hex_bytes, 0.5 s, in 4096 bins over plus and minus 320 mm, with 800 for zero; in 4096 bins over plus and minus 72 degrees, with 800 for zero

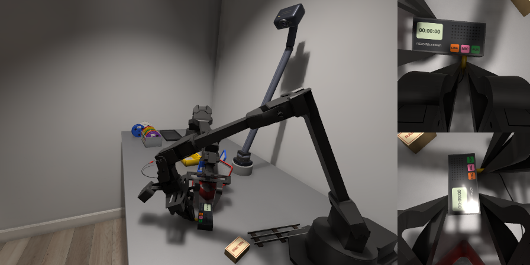R 52 389 502, -5 79 -61, -100 -2 6, 43. L 5 390 451, 41 91 -3, -4 -1 -100, 6. Camera 408, 2 27 96, 100 -7 0

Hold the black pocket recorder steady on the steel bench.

80D81C7F07F87F68081E28108017ED808818804A16
